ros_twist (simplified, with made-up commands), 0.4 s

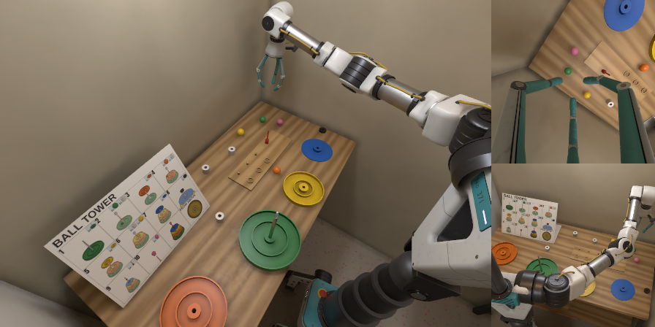R 648 -591 237, 0 0 -100, 0 100 0, 50, tips 0 -31 200, 27 15 199, -27 16 200. Base. Camera 357 387 862, 24 -60 -76, -91 -42 5

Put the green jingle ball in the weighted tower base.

twist: {linear: {x: 0.001, y: -0.001, z: -0.084}, angular: {x: 0.00, y: 0.00, z: 0.00}}
gripper: {position: 0.050}
thumb: {thumb_x: 0.000, thumb_y: 0.000, thumb_z: 0.000}
index: {index_x: 0.000, index_y: 0.000, index_z: 0.000}
middle: {middle_x: 0.000, middle_y: 0.000, middle_z: 0.000}
cmd_vel: {linear: {x: 0.000, y: 0.000}, angular: {z: 0.000}}
